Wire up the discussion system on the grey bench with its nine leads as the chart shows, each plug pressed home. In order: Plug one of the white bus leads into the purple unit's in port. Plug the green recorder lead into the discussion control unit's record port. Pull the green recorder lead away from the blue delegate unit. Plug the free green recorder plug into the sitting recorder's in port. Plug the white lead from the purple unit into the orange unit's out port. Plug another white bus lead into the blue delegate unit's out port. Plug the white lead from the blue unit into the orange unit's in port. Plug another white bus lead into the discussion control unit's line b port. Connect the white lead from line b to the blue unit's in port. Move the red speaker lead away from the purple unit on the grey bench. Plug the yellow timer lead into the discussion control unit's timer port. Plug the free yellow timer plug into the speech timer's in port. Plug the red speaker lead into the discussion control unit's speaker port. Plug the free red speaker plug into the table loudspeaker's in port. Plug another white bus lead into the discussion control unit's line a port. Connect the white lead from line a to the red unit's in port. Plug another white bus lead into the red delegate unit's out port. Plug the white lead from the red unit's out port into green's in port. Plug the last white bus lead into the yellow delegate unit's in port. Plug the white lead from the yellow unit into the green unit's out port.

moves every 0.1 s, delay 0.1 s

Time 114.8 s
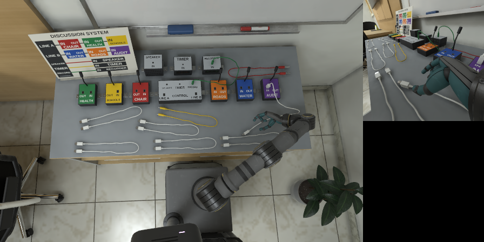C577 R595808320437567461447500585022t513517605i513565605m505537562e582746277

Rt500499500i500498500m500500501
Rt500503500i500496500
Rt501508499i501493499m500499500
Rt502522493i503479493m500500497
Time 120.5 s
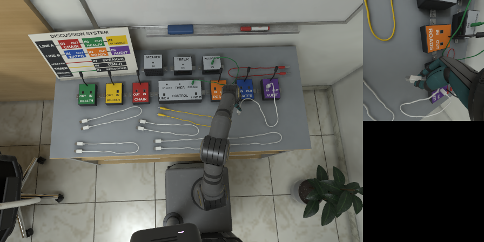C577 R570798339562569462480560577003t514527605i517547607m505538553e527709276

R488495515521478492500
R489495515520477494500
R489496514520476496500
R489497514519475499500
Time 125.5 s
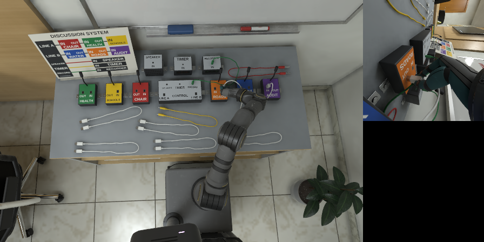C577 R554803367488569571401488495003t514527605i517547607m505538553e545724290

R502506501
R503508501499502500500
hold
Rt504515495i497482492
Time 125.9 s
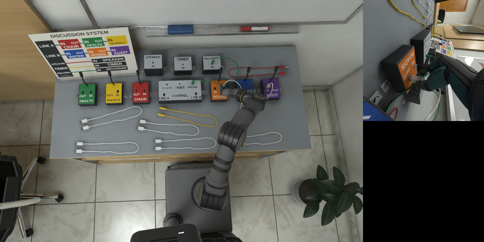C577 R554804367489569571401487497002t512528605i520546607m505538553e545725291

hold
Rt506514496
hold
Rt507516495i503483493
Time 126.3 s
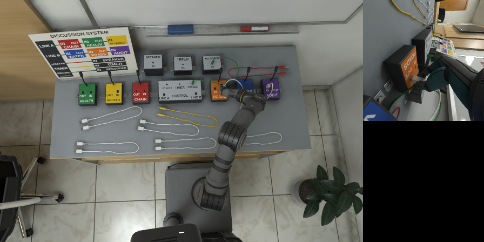C577 R554805367489570571401488497003t511526605i514546606m505538553e545725291

R500501501500499500500t507518494i503482492
R501501501500497500500t507519494i504481492
R501500500500494500500
R502501500500492500500
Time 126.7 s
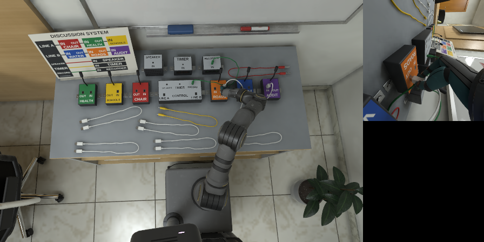C577 R554805367488570571401488495003t512526605i513546606m505538553e545725291

R502501500500492500500
R501502500500499500500
R499502500500507500500t504520494
R498502501500513500500
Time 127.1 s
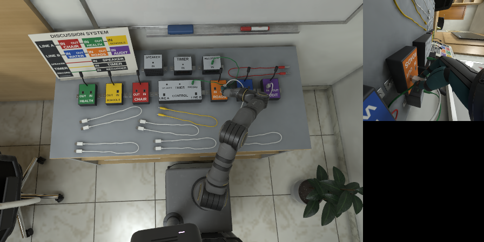C577 R555805367484570570401488489003t514526605i513546606m505538553e547728292

R498502501500514500500
R498502501500512500500
R499503500500509500500
R500503500500501500500
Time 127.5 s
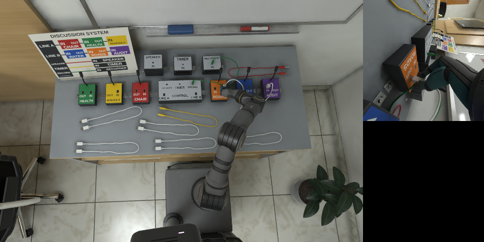C577 R554805367494569572401488504003t512526606i514546606m505538553e544724290

R501504501499495500500
R501504501499492500500
R501504501499493500500
hold
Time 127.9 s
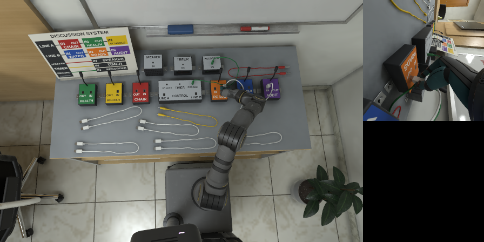C577 R554805367491570571401488500003t512526606i514545606m505538553e545724290

hold
hold
R501503501500500500500
hold
hold
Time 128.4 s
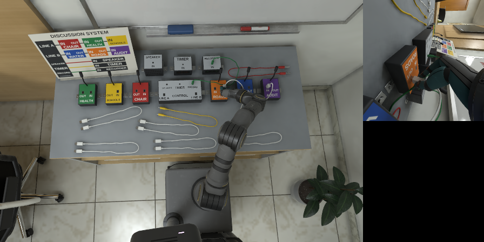C577 R554806367489570571401488497003t512526606i513546606m505538553e545725291

R501502501499500500500t505524491i505478490
R500501502495500499500t506534484i507468481
R500499502490499498500t507538480i508465477
R500499503486498497500i508464476
R500499503484498497500
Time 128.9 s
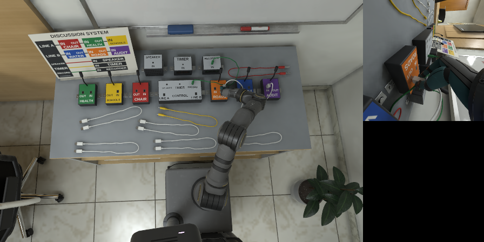C577 R554806367490573568401488497002t512527605i514546606m505538553e545725291

R500499503484499497500
R500500503485499497500
R502502502489499498500
R503505501
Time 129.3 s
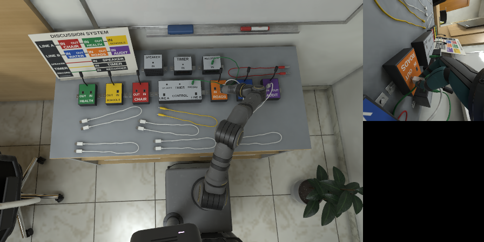C577 R554806367491585553400491497002t512527605i514546606m505538553e543727293

R504507500
R504509500
R504511500
R503513500
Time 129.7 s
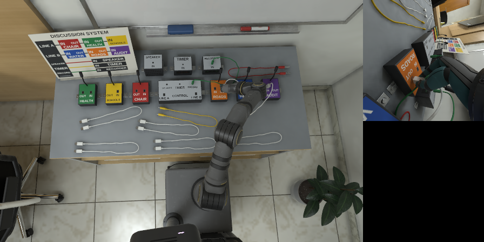C577 R554806367491587549400492497001t511528605i513547606m505538553e543729294

R503515500t507536480
R503516501
R503513501
hold
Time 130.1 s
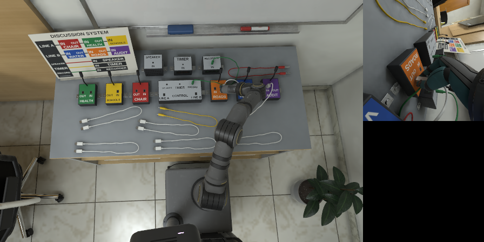C577 R554809367491587549400492496000t510530604i513548607m505538553e543730295

R503508501
hold
hold
R501501501500500500500
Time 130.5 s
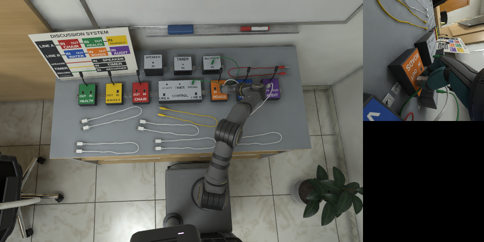C577 R554809367491587549400492497000t509531604i513549607m505538553e543730295

hold
hold
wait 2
R500500500
hold
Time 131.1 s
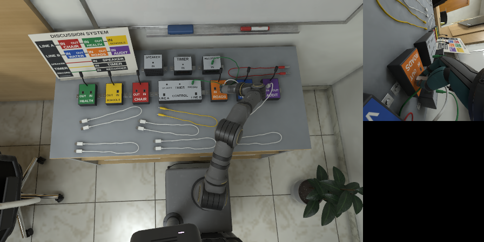C577 R554809367491587549400492496000t510530604i513549607m505538553e543730294

hold
hold
R500500500
hold
hold
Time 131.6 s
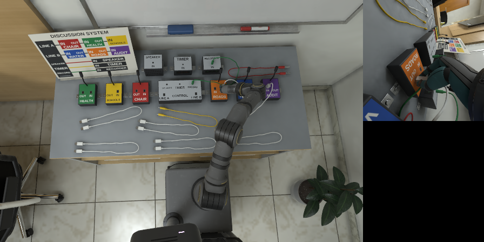C577 R554808367491587549400492497000t510530604i514548607m505538553e543730294

hold
Rt505528487i506468483
Rt502511496i502487495
Rt500499500i500501500
Ri500501500
Rt501499500i500501500
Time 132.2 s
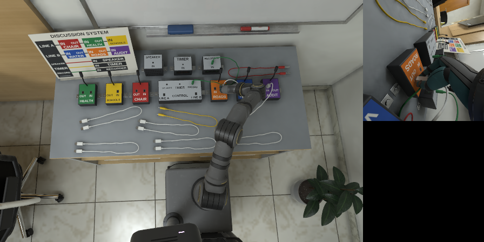C577 R554808367491587549400492497002t509529604i513550607m505538553e543730294

Rt501498500i500501500
Rt501496500i500505499m500500501
Rt502490500i499510498m500498503
Rt502492500i499509499m500499506
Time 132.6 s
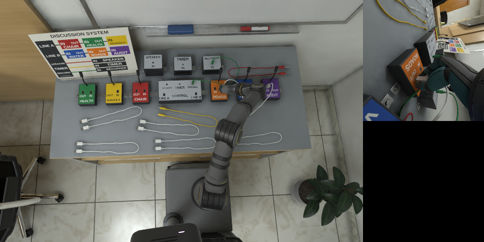C577 R554809367491587549400492497008t510525604i513553606m506538553e543730294

Rt502496500i499505499m500500504
Ri500501500m500500505
Ri500499500m500500504
Rm500499503
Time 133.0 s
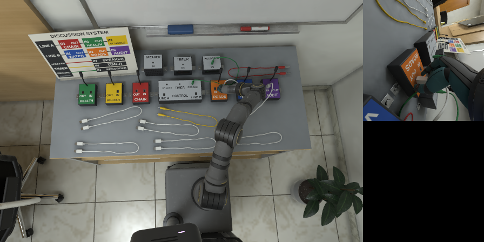C577 R554809367491587549400492497016t512519604i513560605m506536560e543730294

R501500500m500500502
hold
R501500501
R500500503
R500500503
R500499502501500499500
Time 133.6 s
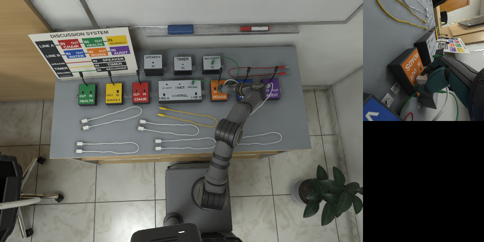C577 R554809367491587549400492496016t512519604i513559605m506536562e543730295

R500495500502499496500
R499490500503499492500
R499490500502499492500m499501501
hold
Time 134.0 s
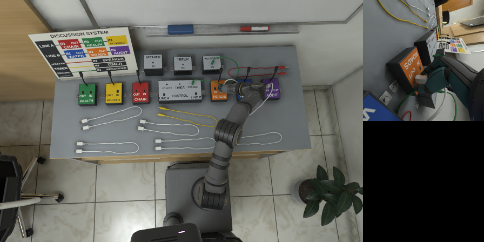C577 R554807368494586550400496496016t512519604i513559605m506536562e542728294

hold
R500499500
hold
Rt500502500i500497500
Rt500505500i500495500
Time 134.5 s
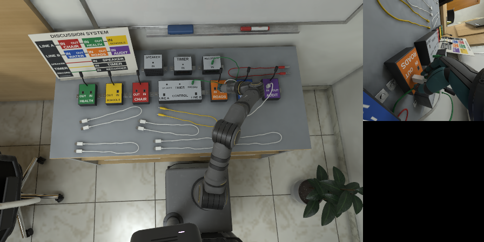C577 R554806368498586551400500495016t512519604i513559605m505537563e540727293

Ri500494500
Rt500504500i500494500
Rt500504500i500494500
Rt500504500i500494500
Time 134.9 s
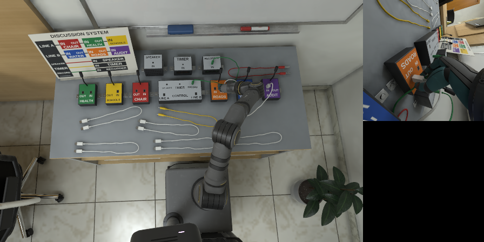C577 R554806368498586551400500495008t512524604i513553606m505537563e540727293

Rt500504500i501494500
Rt500504500i500499499
Rt500505498i501492497m501500499
Rt501512496i502486495m501500497
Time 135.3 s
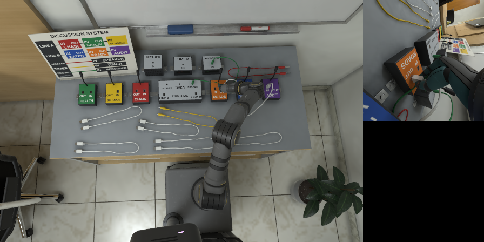C577 R554806368498586551400500495004t512527605i513550606m505537563e540727293

Rt502518493i504480492
Rm500500497
Rt502518493i504481491m500500497
Ri504481492
Rm500500497
hold
R501500500t502520492i504478490m500500497
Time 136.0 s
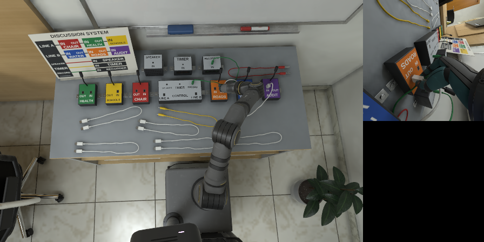C577 R554806368498586551400500495002t513528604i513548606m506537557e540727293

R502502500t504530485i507469482
R502504500t504532483i507467480m500500498
R503506500t504533483i507466479m500500498
R503508500t505532483
R503510500
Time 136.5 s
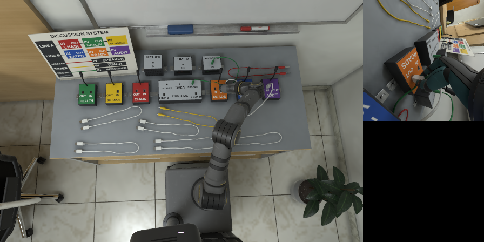C577 R554806368497586551400500495001t512529604i513548606m506537554e540727293

R502512500
R502514500
R502514500
R502513501
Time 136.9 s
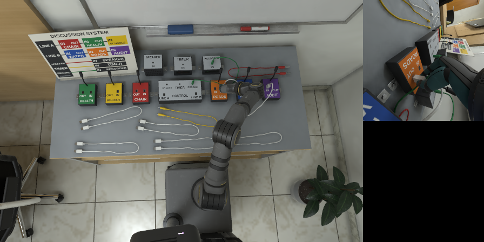C577 R554807368497585552400500495000t510530603i513549606m506537553e541727293

hold
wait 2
Rt508533481i509463475
R502509500i509462475
R502510499
